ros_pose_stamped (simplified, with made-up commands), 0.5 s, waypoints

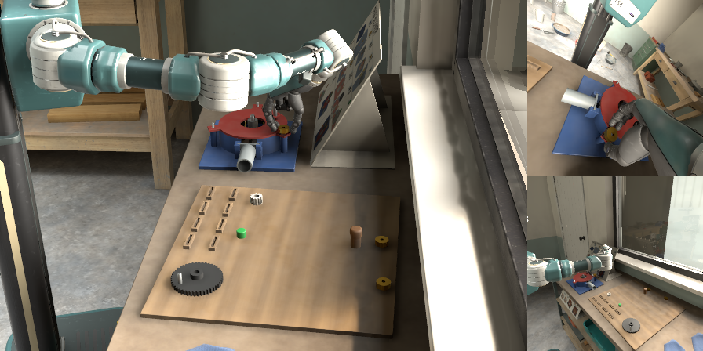R 542 -77 75, -2 2 -100, -79 61 3, 29, tips 15 25 124, 23 69 126, 7 69 125, -10 40 66, -21 39 60. Base. Camera 151 -1812 906, 17 86 -47, 98 -21 -3
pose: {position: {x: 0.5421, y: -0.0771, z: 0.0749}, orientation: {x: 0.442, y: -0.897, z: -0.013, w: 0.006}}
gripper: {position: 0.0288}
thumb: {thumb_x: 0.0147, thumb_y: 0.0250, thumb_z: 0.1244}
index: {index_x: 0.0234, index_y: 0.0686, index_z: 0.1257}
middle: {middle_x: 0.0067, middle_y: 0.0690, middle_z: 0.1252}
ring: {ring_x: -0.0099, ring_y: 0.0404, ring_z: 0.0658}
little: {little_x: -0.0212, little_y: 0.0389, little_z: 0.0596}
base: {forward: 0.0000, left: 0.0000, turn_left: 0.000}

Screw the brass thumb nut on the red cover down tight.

pose: {position: {x: 0.5416, y: -0.0780, z: 0.0751}, orientation: {x: 0.534, y: -0.845, z: -0.005, w: 0.006}}
gripper: {position: 0.0198}
thumb: {thumb_x: 0.0148, thumb_y: 0.0257, thumb_z: 0.1244}
index: {index_x: 0.0236, index_y: 0.0627, index_z: 0.1259}
middle: {middle_x: 0.0067, middle_y: 0.0593, middle_z: 0.1253}
ring: {ring_x: -0.0099, ring_y: 0.0402, ring_z: 0.0655}
little: {little_x: -0.0210, little_y: 0.0388, little_z: 0.0596}
base: {forward: -0.0001, left: 0.0001, turn_left: 0.000}
